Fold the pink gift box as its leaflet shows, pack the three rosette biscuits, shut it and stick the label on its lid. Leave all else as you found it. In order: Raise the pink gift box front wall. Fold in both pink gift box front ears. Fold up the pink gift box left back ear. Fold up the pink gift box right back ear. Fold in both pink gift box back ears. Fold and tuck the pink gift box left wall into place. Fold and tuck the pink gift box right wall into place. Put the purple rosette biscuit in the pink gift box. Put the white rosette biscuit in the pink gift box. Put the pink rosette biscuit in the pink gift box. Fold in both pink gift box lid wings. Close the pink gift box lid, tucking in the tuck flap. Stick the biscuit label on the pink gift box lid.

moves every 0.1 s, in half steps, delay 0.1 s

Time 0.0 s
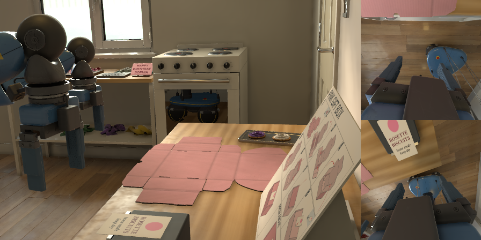C514 R446566419500600500461500408094e369528417 L432581537500600500461500408094e359546515

hold
B500502500
B501507501
B502514503
B503522505
R503500505 B504528506
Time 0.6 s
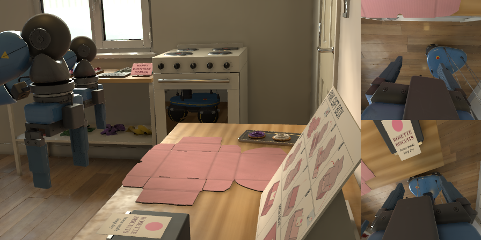C514 R449566424500600500462500408094e372528422 L434581542500600500462500408094e361546520

B506534506
B506540507
B507545509
B507550510
B508554510
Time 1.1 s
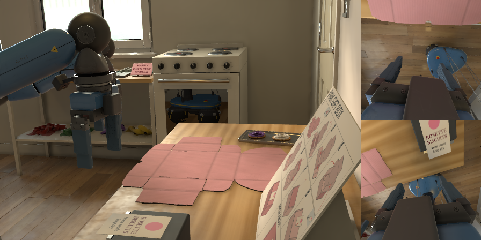C514 R463566448500600500465500406094e386528444 L444581566500600500465500406094e372546542

B508557511
B508559512
B508561512
B509562512
B509562512
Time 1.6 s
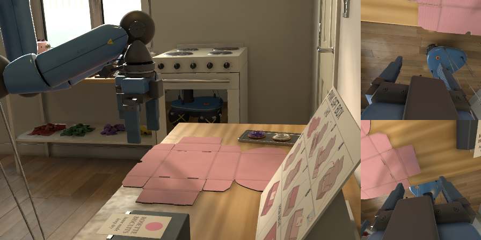C514 R483566489500600500469500405094e404528476 L459581605500600500469500405094e386546573

B509562512
B509561512
B509558511
B508555511
B507552510
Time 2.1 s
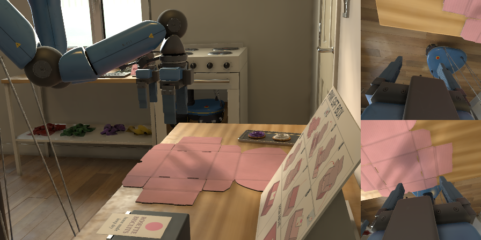C514 R497566521500600500473500404094e421528509 L469582637500600500473500404094e399546605

B507548509
B506543508
B505537508
B505531506
B504525505
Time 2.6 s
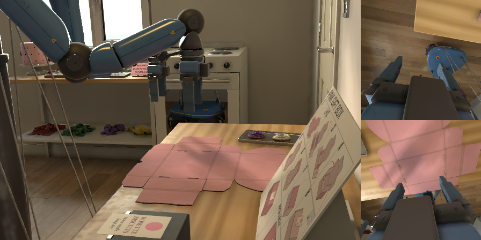C514 R508566547500600500476500403094e432528532 L475582662500600500476500403094e406546628

B503519504
B502512502
hold
hold
hold
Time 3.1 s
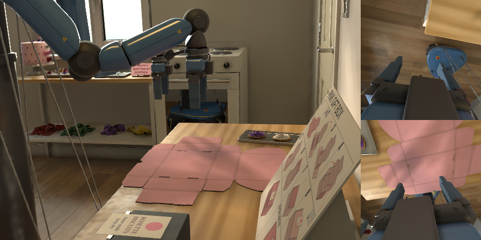C514 R510566553500600500477500403094e434528538 L477582667500600500477500403094e408546633

hold
hold
hold
L500500502
hold
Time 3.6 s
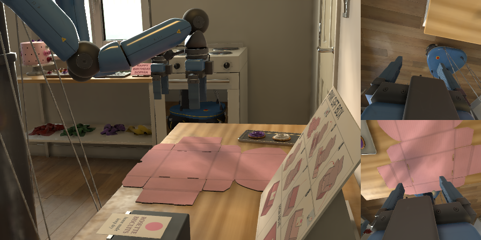C514 R510566553500600500477500403094e434528538 L477581667500600500477500403094e408546633

hold
R478508472500500500488 L524500460500500498489
R458518448500500500477 L551500424499500496478
R450522439 L559500412499500494500
R451520441500498500474 L558500410499500494467
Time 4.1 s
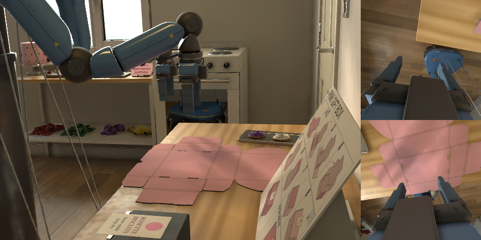C514 R503569544500600500477500403072e427533533 L486581654502600500477500403080e411546634

R451520441 L558502410499498494500
R453520441500500500488 L559500412497498495484
R453520443 L559502412497500495500
R451520443500500500488 L560502409497500495489
R451520441 L558500410497500495500
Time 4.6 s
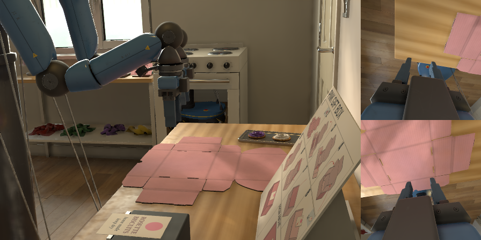C514 R489575527501600501478501403036e413540527 L502582630507600499478500403039e421544632

R453520441498500500489 L559500412498500492488
R453520441 L559500412
R453522441500498502489 L559500412497500495489
R453526443 L561500411496498493500
R453532445498500500494 L559504412499498494492
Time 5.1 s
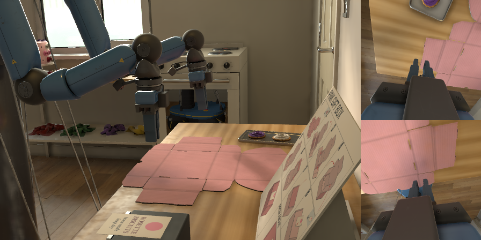C514 R476581511500600501479501402014e400544524 L519583605513599498478500402016e436541625

R459542450 L557516414499500494500
R464552457500500500494 L553534421497500495494
R470562465 L544560436497500495500
R478562474 L533574452
R487538486 L517550476
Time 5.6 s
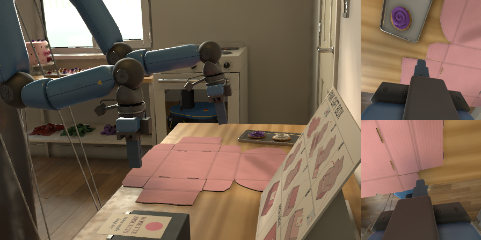C514 R467596499500600501478501402000e391545524 L532595585516599497478500402000e448534616

L505516495
R498500500
hold
R500498500
L500500500
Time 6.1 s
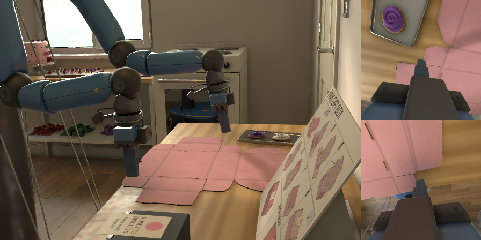C514 R466598499500600500478500402000e391545524 L533597585517599496478500402000e449534616

R502498500
R502498500
hold
hold
R501528504 L501526504
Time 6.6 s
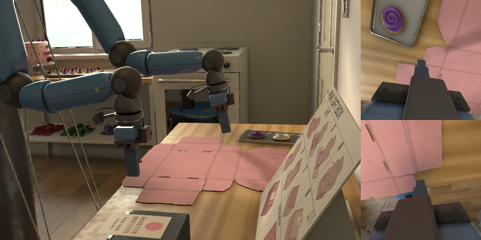C514 R466598499500600500478500402000e391545524 L533597585517599496478500402000e449534616

R502552508498498500500 L503552505
R501548506 L500550502
R503532503 L498532498
R505516503 L493516497
R505504505 L489504496
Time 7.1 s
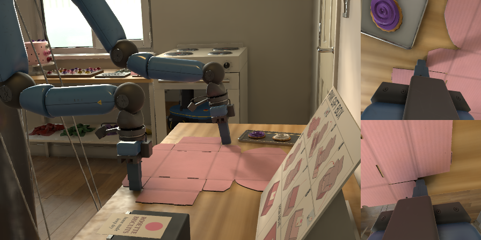C514 R467608500500600500479499402000e391545524 L533607585517599496478500402000e450533616

R499502506 L485500497
R489502506 L484500499
R477502507502502500500 L480500500
R469502509 L474500502500502500500
R469502509 L472500502
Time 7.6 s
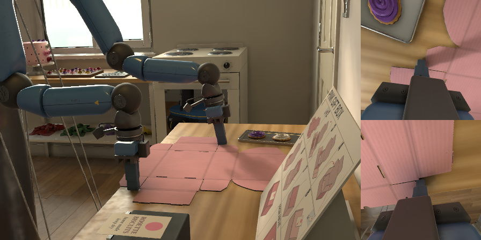C514 R464608501500600500478500402000e387545526 L528607585517598496478500402000e445536617

R473500506 L478498501
R480490500 L492480502
R487478497500502500500 L504460499498498502511
R489464504499502496500 L497458476496480509500
R489456517497500488500 L485470448491460516523
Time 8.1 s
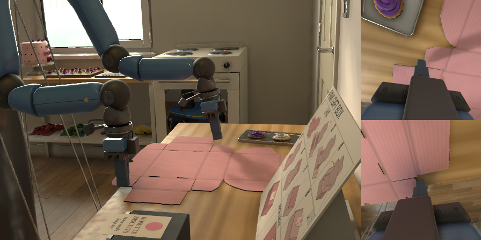C514 R459603502502600500477500403000e382546527 L525601583515599496484498401000e443536617

R487468534493500479500 L475484432488448519500
R482486549492500471500 L472494424486444521525
R479496556493500467500 L472498424486444521500
R479496556492500465500 L472500424486442521512
R481496555492500465500 L472500424487442523500
